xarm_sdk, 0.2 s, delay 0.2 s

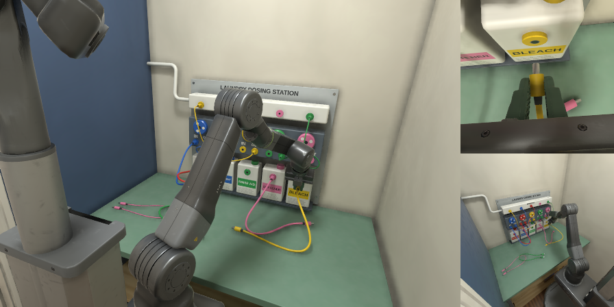R 697 -256 154, 52 0 -85, -1 -100 0, 16. Base. Camera -345 -300 663, 89 31 -35, 34 -94 4
arm.set_servo_cartesian([696.6, -255.8, 153.6, 180.0, -31.4, -0.5])
arm.set_gripper_position(127)
base.move(0.0, 0.0, 0.0)

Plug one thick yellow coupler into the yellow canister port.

arm.set_servo_cartesian([706.6, -257.0, 154.7, 180.1, -30.8, -0.6])
arm.set_gripper_position(0)
base.move(-0.1, 0.0, 0.0)
